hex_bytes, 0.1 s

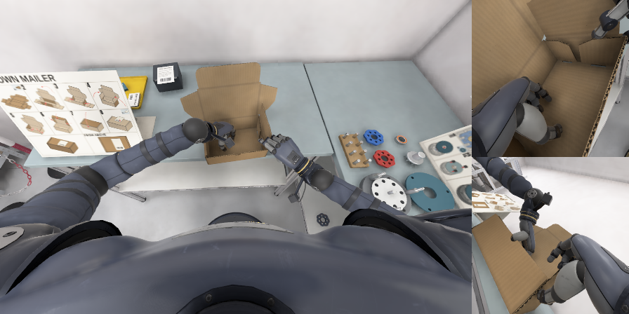R 101 511 302, -55 44 71, -54 -83 10, 37, tips 10 5 124, 17 71 125, 6 44 73, -10 40 64, -21 39 58. L -31 581 348, 12 99 -6, -48 0 -88, 29, tips 14 -18 124, 15 -80 125, 6 -43 74, -10 -40 66, -21 -39 59. Base. Head -2 64. Camera 1448, 0 90 44, 100 0 0

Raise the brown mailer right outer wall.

80C7F48218B686D750FFF7F873681E7EA8E28308007FC81380280180F8008008008037FD803800800800B617FF80E803800800800800800800800800800800800800800800800800800
